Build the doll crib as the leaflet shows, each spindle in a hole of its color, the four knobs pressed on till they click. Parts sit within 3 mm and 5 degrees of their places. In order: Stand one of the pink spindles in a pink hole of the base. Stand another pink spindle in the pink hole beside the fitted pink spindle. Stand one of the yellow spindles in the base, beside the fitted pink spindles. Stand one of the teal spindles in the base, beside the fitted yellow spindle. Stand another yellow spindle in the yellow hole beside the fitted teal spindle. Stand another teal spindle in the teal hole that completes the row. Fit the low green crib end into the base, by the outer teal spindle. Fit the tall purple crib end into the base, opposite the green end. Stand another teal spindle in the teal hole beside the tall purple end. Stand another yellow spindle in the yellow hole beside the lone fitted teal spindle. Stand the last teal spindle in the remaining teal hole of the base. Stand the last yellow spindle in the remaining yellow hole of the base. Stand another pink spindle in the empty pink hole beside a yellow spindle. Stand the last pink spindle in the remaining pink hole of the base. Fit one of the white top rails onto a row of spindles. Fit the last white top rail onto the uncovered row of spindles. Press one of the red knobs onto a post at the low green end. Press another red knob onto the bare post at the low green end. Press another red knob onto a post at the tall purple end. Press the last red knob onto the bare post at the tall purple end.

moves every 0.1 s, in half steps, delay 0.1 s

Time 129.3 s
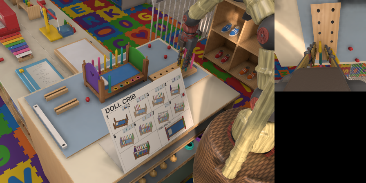C545 R573736545500600500438500578030e596589477

hold
R499498496
hold
R499496496
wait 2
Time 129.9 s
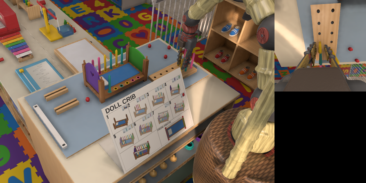C545 R573736544500600500437500578030e595589477

hold
R499498498500500500470
hold
hold
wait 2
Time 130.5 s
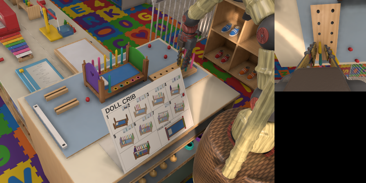C545 R573736544500600500437500578026e595589477

hold
hold
hold
hold
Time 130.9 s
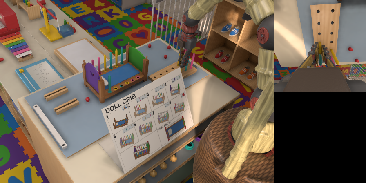C545 R573736544500600500437500578009e595589477

hold
R502490499
R501480497
R501466497
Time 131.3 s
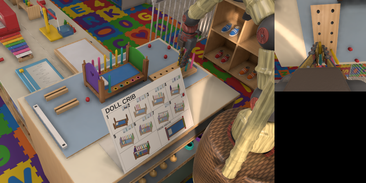C545 R573735545500600500438500578009e595589476

R499454496
R484448491
R461446480
R438452470
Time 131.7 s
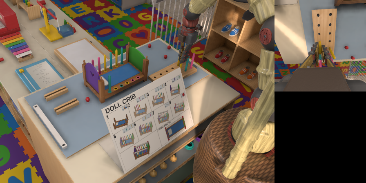C545 R571726543500600500438500578009e596584472

R420454461
R411458456
R409460457
R411464456
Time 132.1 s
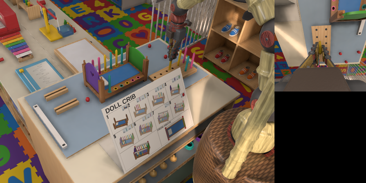C545 R553717535501600500438500578009e590579464

R411468456
R409470457
R407470456
R407472456
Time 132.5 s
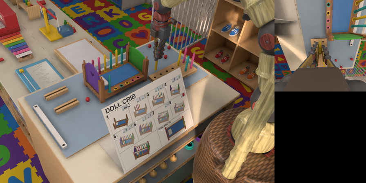C545 R533710526501600500438500578009e582577458

R409476457
R409482455499500503500
R407488456
R407492456
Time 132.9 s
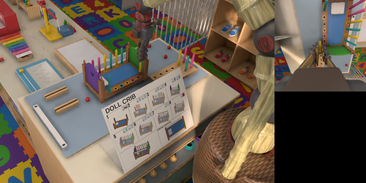C545 R512706516501600500438500578009e573578453

R409502455
R414514457
R422526463
R441536473
